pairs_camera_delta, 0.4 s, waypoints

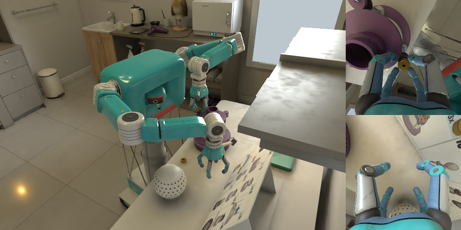R 160 212 973, 6 83 55, -43 52 -74, 74, tips 0 -43 123, 44 0 123, 0 44 123, -44 0 123. L 123 -29 1142, 6 84 54, -81 36 -47, 30, tips 0 22 123, 22 0 123, 0 -22 123, -22 0 123. Base. Camera 783, -6 -83 -55

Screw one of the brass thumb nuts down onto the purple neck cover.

R: position x=+0 y=+0 z=+0 grip=+1 thumb thumb_x=+0 thumb_y=+0 thumb_z=+0 index index_x=+1 index_y=+0 index_z=+0 middle middle_x=+0 middle_y=+0 middle_z=+0 ring ring_x=+0 ring_y=+0 ring_z=+0 | L: position x=-1 y=+0 z=+0 rotation rx=-3.1 ry=-44.9 rz=-28.4 grip=+1 thumb thumb_x=+0 thumb_y=+0 thumb_z=+0 index index_x=+0 index_y=+0 index_z=+0 middle middle_x=+0 middle_y=+0 middle_z=+0 ring ring_x=+0 ring_y=+0 ring_z=+0 | base forward=+0 left=+0 turn_left=+0.0
